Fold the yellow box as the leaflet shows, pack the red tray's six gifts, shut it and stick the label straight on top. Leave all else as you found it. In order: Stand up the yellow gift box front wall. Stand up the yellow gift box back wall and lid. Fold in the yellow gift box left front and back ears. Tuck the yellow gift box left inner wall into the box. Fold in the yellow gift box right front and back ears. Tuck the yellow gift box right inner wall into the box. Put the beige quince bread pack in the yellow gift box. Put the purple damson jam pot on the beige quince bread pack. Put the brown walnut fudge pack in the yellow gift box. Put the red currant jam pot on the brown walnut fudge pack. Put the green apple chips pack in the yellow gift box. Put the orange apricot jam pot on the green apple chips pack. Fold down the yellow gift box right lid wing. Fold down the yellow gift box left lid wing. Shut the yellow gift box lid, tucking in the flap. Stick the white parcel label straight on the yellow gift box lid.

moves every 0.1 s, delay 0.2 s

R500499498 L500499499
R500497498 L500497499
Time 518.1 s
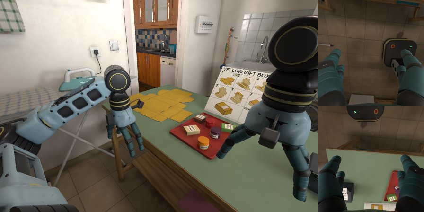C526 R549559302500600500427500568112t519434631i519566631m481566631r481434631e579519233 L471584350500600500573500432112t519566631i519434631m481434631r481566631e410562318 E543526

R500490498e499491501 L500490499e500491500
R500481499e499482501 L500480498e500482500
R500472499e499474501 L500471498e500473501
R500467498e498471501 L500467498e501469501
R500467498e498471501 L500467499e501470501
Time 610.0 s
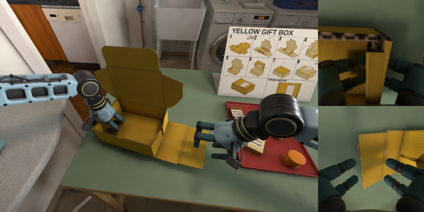C547 R535606304456588516417453529049t519467616i519533617m481533616r481467616e623562254 L452624333510599496406511531004t519511606i519491606m481490606r481510606e394543286 E502547

R498531496503501507500
R496523498503500506500
R490513502
R483505505
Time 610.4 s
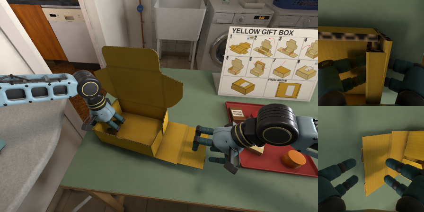C547 R534612304451586518420448529049t519467616i519533616m481533616r481467616e624563250 L452624333510599496406511531004t519511606i519491606m481490606r481510606e394543286 E502547

R479499507 L500500500
R478494507e488508526
R482488505499500496500
R485481504497500493500 L500499499500500500500
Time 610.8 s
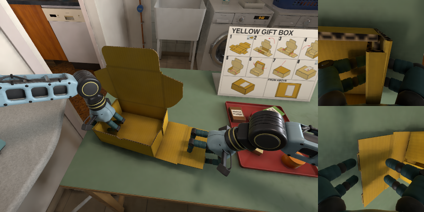C547 R530615305449584519421446528049t519467616i519533616m481533616r481467616e622566254 L452624333510599496406511531004t519511606i519491606m481490606r481510606e394543286 E502547

R482468505496500488500 L500499499501500502500
R474457508495500485500 L500499499502500505500
R464452512494500483500 L501500499503500507500
R455454514494500482500 L501501499503500508500
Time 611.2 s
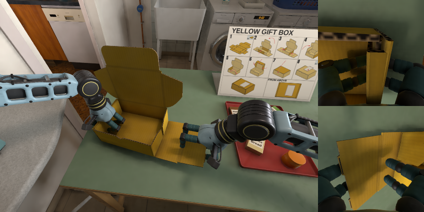C547 R525610307454587516418451530050t519467616i519533616m481533616r481467616e618567264 L452624334510599496406511531004t519511606i519491606m481490606r481510606e394543286 E502547

R447462517494500483500 L501504499503500507500
R442470518495500484500e418472557 L500507498502500506500
R440481518496500486500 L500506498
R443490518497500487500
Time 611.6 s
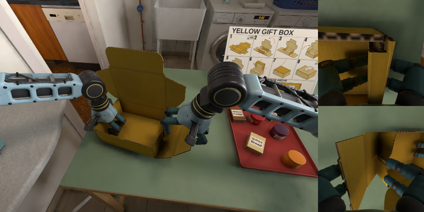C547 R513596312471595510410470532050t519467616i519533616m481533616r481467616e600563286 L453624334503600499405503532004t519511606i519491606m481490606r481510606e396541288 E502547

R452502515498501490500 Lr500488489
R463511512498500492500
R477517507499500495500
R490520503499500497500
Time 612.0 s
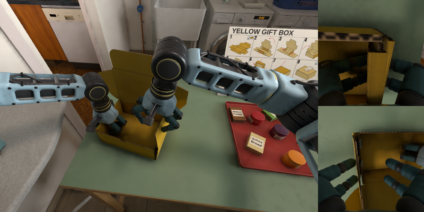C547 R495592318486599504407486534050t519467616i519533616m481533616r481467616e575556298 L453625334500600500405500531004t519511606i519491606m481490606r481510606e398541289 E502547

R501521499500500498500
R511518495500500500500t500501500i500499500m500499500r500501500 L500502498500500501500
R526497490501500503500t500503499i500495499m500495499r500505499 L500499498501500503500
R540475485502500506500t500504499i500494498m500494498r500506499 L500495498502500504500
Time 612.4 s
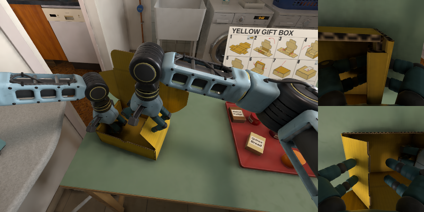C547 R490598320492600503406491534049t519467616i519533616m481533616r481467616e567557300 L453625334499600500405499531003t519511606i519491606m481490606r481510606e398541289 E502547

R555466480503500509500t500504499i500494498m500494498r500506499e566494481
R566471476504500510500t500503499r500504498 L501496499501500501500
R573482473504500511500t500498500i500503500m500503500r500497500 L501501499499500498500
R572491473504500511500 L501505499499500497500
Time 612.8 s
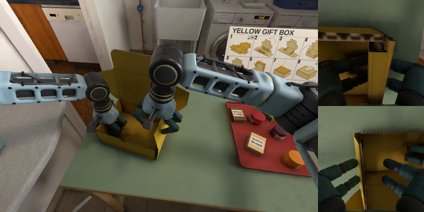C547 R500594316487599505407486534041t519471615i519528615m481528615r481472615e580557297 L453624333497600501405497531004t519511606i519491606m481490606r481510606e398540289 E502547

R553497480 L500505499499500497500
R530499488r500498500 L500503499
hold
R503500498499500500500
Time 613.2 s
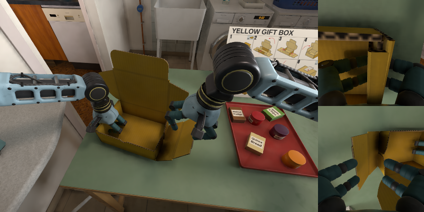C547 R520589309475596510409473533044t519469615i519530615m481530615r481470615e604559283 L452625333499600500405499531004t519511606i519491606m481490606r481510606e397541289 E502547

hold
R499500500500500500500 L500500500
R499500500
hold
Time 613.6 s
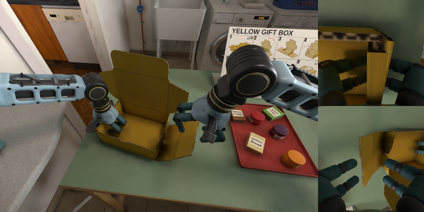C547 R523589308474596510410472533045t519469615i519531615m481531615r481469615e607559280 L453625334500600500405500531003t519511606i519491606m481490606r481510606e397542289 E502547

hold
L500500499
hold
L499502499
L499503500
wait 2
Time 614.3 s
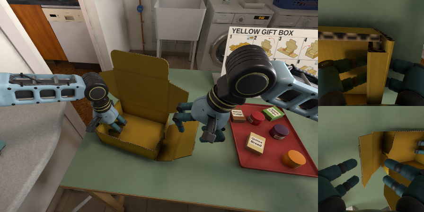C547 R523589308474596510410472533045t519469615i519531615m481531615r481469615e607559280 L453625334500600500405500531003t519511606i519491606m481490606r481510606e397542289 E502547

hold
hold
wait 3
R516513494501500504500t500501500i500499500m500499500r500502500
R531527489502500507500t500503499i500495499m500495499r500505499
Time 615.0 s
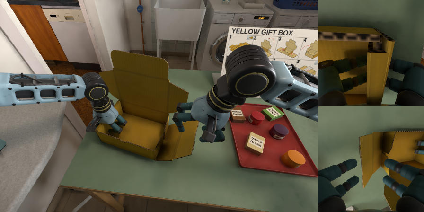C547 R523589308474596510410472533045t519469615i519531615m481531615r481469615e607559281 L452625334500600500405500531003t519511606i519491606m481490606r481510606e397542289 E502547

R544539484504500510500t500501499i500498499m500498499r500502499
R543543484505500512500t500503499i500496498m500496498r500504498
R523541491506500516500t500500499i500501499m500501499r500499499
R497533500507500520500
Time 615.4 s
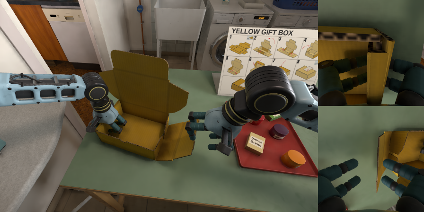C547 R532598305467593512412464532041t519471614i519528614m481528614r481472614e616562269 L452625334500600500405500531003t519511606i519491606m481490606r481510606e397542289 E502547

R475515508507500520500
R462497513507500518500
R457487514506500516500i500501500
R457486515505500515500
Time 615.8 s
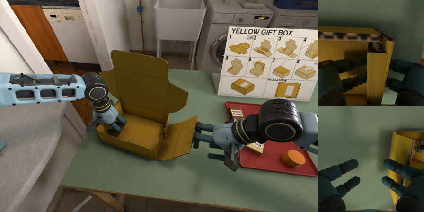C547 R532607305449584519421445529041t519471613i519528613m481529613r481471613e623563252 L452625334500600500405500531003t519511606i519491606m481490606r481510606e397542289 E502547

R459489514504500511500i500501500e485513528
R461493513
R462497512
R464502511
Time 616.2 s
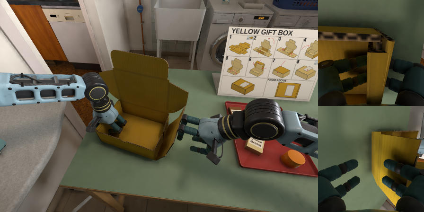C547 R519603310437574523430433525042t519471613i519529613m481529613r481471613e620568259 L452625334500600500405500531003t519511606i519491606m481490606r481510606e397542289 E502547

R467506511
R470509510500500499500t500499501i500502501m500502501r500499501
R472511509497500491500
R475512508494501483500t500501500i500499500m500500499r500501500
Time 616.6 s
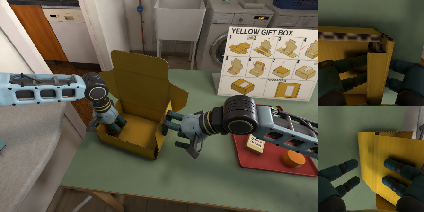C547 R508604314436573523431432525042t519471613i519529613m481529613r481471613e613572270 L452625334500600500405500531003t519511606i519491606m481490606r481510606e397542289 E502547

R479514507491501475500t500501498i500499499r500501498
R482515505490501472500t500500499r500501500
R487517504491500472500t500503499i500497499m500496499r500504498
R491517502491500474500t500505498i500494498m500493498r500508497
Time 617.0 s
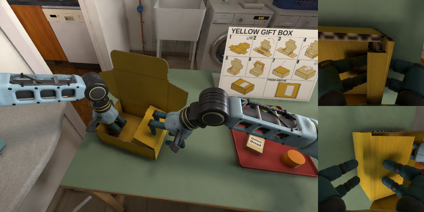C547 R500608317450585518421447529040t519471613i519527612m481528612r481471613e602574282 L452625334500600500405500531003t519511606i519491606m481490606r481510606e397542289 E502547

R495517501492500475500t500504498i500495498m500495498r500506497
R497517501492500476500m500497498
R498518500492500476500t500499499i500503500m500503500r500497499e457489518
R499518500492500477500t500500498i500500499m500500499r500502498
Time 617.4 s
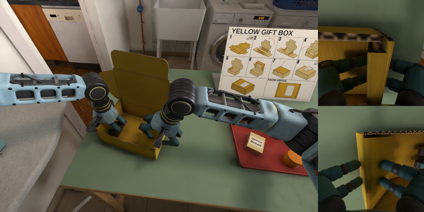C547 R498613317476597509409474533031t519475611i519523610m481523610r481477611e586571293 L452625334500600500405500531003t519511606i519491606m481490606r481510606e397542289 E502547

R501517499494500483500i500501500m500502500r500499499
R503515498t500501499i500495498m500495498r500502499
R504512498t500505498i500489495m500490495r500509496
R505510498t500509496i500484491m500484491r500515492
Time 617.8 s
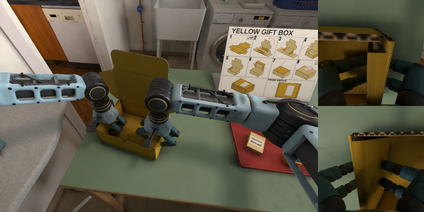C547 R499619317498600501406498534032t519475609i519524609m481524609r481475610e574568298 L453625334500600500405500531003t519511606i519491606m481490606r481510606e397542289 E502547

R505507498t500511494i500484490m500484490r500517490
R504506498t500508496i500489493m500489494r500513493 L499503499
R504506498t500506497i500491495m500492496r500511494
R504506498r500510495
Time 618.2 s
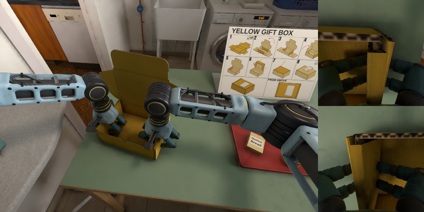C547 R500621317500600500406500535017t519481607i519515605m481515604r481482606e574569297 L452625334500600500405500531003t519511606i519491606m481490606r481510606e397542289 E502547

hold
R503503499i500494497
R503503499501500504500
R502503499503500507500
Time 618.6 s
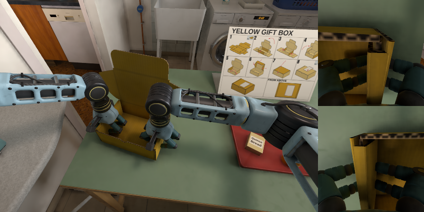C547 R501622317500600500406500535012t519484607i519512603m481512603r481485605e575569297 L453625334500600500405500531003t519511606i519491606m481490606r481510606e397542289 E502547

R502502499504500511500r500507497
R501502499504499512500m500494498
R501501499503499511500
R502501499503499508500m500494497r500506498
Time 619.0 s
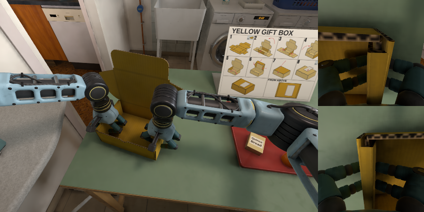C547 R501622317493600503407492535012t519485607i519512604m481513604r481486605e578570296 L453625334500600500405500531003t519511606i519491606m481490606r481510606e397542289 E502547

hold
R501501499501500503500t500502497
Ri500493495m500493495
hold
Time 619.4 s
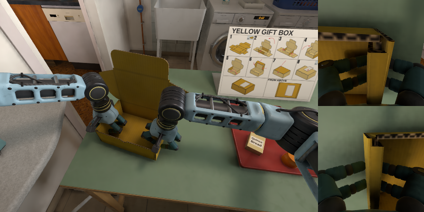C547 R500621317485599506407484534012t519485606i519513605m481513605r481486604e582571294 L453625334500600500405500531003t519511606i519491606m481490606r481510606e397542289 E502547

hold
Rr500505499
hold
Rm500494496
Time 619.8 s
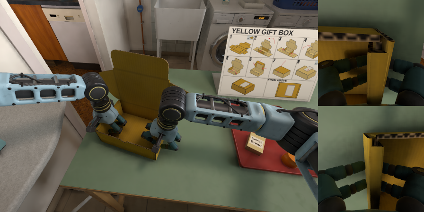C547 R500621317485599507408483534011t519485606i519512604m481512604r481486605e583571294 L453625334500600500405500531003t519511606i519491606m481490606r481510606e397542289 E502547

Rr500504499
Ri500494496
hold
Rt500503497
R502502499499499499500
R502502499498499496500
hold
R501502499500500501500r500504500
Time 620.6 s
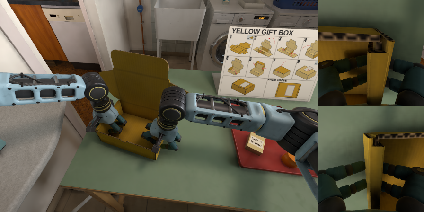C547 R500621317485599506407484534010t519485606i519512605m481512604r481487605e583571294 L453625334500600500405500531003t519511606i519491606m481490606r481510606e397542289 E502547

R501501499501500504500
hold
hold
hold
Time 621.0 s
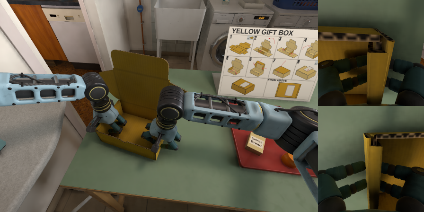C547 R501621317486599506407485534010t519485606i519512604m481512604r481487605e582571294 L453625334500600500405500531003t519511606i519491606m481490606r481510606e397542289 E502547

hold
Rr500503500
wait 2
R502503499498499496500t500500498i500498498m500498498r500499502
R502505499496500491500t500498499i500501500m500501500r500496504
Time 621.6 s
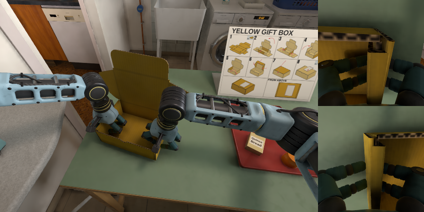C547 R500621317485599506407484534009t519485606i519511604m481511604r481487605e583571294 L452625334500600500405500531003t519511606i519491606m481490606r481510606e397542289 E502547

R503508499495500487500t500497500i500502501m500502501r500494505
R503511499495500487500t500496501i500503501m500503501r500498500 Li500510492m500512490
R503511499t500503499i500494500m500494500r500506496
R502510499i500494501m500494501r500506497
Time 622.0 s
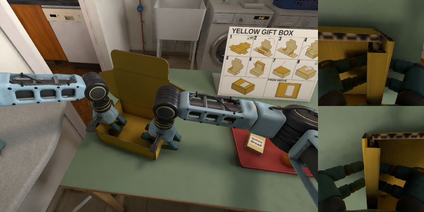C547 R501623316494600502406494535014t519483607i519513605m481513604r481483609e579571295 L453625334500600500405500531003t519511606i519491606m481490606r481510606e397542289 E502547

R501507499t500503500m500495501r500504499
R501500499500500500500 L500500499
Ri500497500r500502499
hold
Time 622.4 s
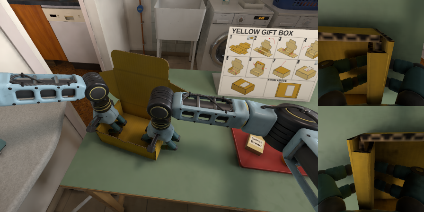C547 R501624317500600500406500535010t519485607i519511605m481511605r481486607e575571297 L453625334500600500405500531003t519511606i519491606m481490606r481510606e398542289 E502547

Rr500503498
hold
R502502499i500498500 Lt500496498i500508493m500510491r500490491
R502507498r500502499 L500502500t500498500i500505496m500507494r500493494
R503511498m500498500 Lt500500501i500503498m500505496r500495496
R503512498 L499503500t500501501i500502498m500504497r500496496
R503509498 Lt500501501i500501499m500503497r500497497
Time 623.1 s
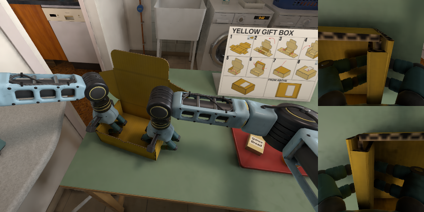C547 R501624316500600500406500535010t519484607i519511606m481511606r481485607e575570296 L453625334500600500405500531004t519511607i519491606m481490606r481510606e398542289 E502547

R503505498 Lt500501501i500501499m500503498
R503501498 Li500501500m500502498r500498498
hold
Li500501500m500502499r500498499
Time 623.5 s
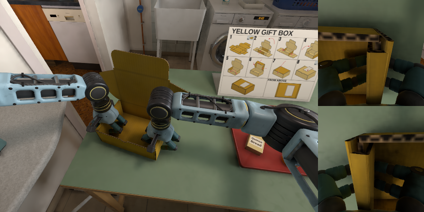C547 R501625317500600500406500535010t519485607i519511606m481511606r481485607e575571297 L453625334500600500405500531007t519513608i519490606m481489606r481511606e398542290 E502547

Lt500499499m500501500r500500501
R502502498t500499500
Lt500500499i500500499
Rt500500499 Lr500499500
R502498499t500504497i500493496m500493496r500507496
R501493499t500508495i500487491m500488491r500512491 Li500501500
R501491499502500506500t500508495i500486490m500486490r500513490
R500492499505500513500t500509495i500487491m500487492r500514490
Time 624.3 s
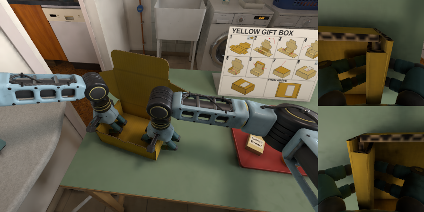C547 R501624316500600500406500535010t519485607i519511607m481511606r481486607e575571297 L453625334500600501405500531008t519513607i519489606m481489607r481511606e397542289 E502547

R500494499506499516500i500488492
R501496499505499515500
R501497499504499511500i500487490m500488490
R501498499502500506500t500506496i500487489m500487489r500513491
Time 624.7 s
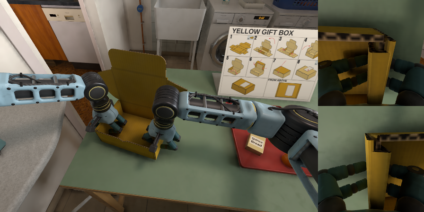C547 R501622316491600504407490535003t519488606i519508606m481508606r481488606e580571295 L453625334500600500405500531008t519513607i519489606m481488607r481511607e397542289 E502547

Ri500486488
hold
hold
R501500499498500495500t500505497i500488489m500488490r500511493
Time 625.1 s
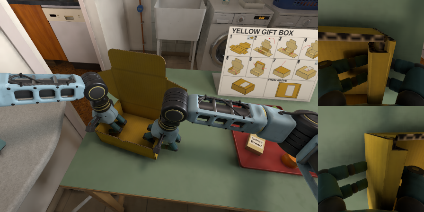C547 R501622316483598507408481534003t519488606i519508608m481508607r481489606e584572293 L453625334501600500405500531008t519513607i519489606m481488607r481511607e397542289 E502547

R502502499496500489500t500503498i500490491m500491492r500508495
R502505499495500486500t500502499i500492493m500492493r500506497
R502508499495499487500t500501500i500494495m500494495r500505498
R502509499497499491500t500501500i500495496m500495496r500504498
R502509499t500501500i500496497m500496497r500503498
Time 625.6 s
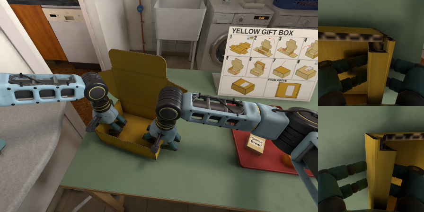C547 R501623316491600503407491535004t519488606i519508607m481508607r481488607e580572295 L453625334500600500405500531008t519513607i519489606m481488607r481511607e397542289 E502547

R501510499t500501500m500497498r500503498
R501511499i500497498
R501511499t500499500m500498499r500502499
R501509499t500500499i500498500m500498500
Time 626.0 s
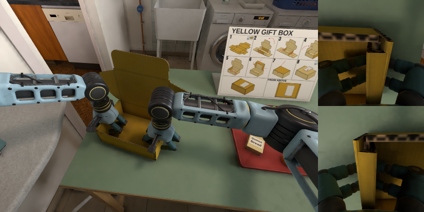C547 R502625316499600501406499534005t519487607i519508606m481508606r481487607e576571296 L453625334500600501405500531008t519513607i519489606m481488607r481511607e397542289 E502547

R501505499
R501501499t500501500
R501500499
Rm500498500
hold
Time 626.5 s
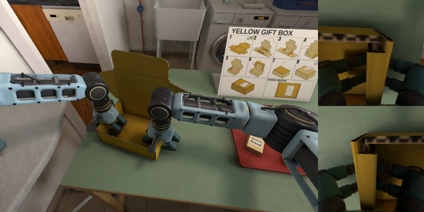C547 R501625316499600500406499534006t519486607i519508606m481508606r481487606e576571297 L453625334500600500405500531007t519513607i519489606m481488607r481511607e397542290 E502547

hold
R499499502t500502498i500495497m500496497r500505497 L497500501500501500500t500498499i500503498m500504498r500497498
R500497504500499500500t500504497i500494496m500494496r500507496 L497497502t500497498i500505497m500506497r500495497
R510495503500496500500i500494496 L506495498500499499500
R523494500500494500500t500503498i500494496 L519493491500496499500t500496498i500507496m500507496r500494496
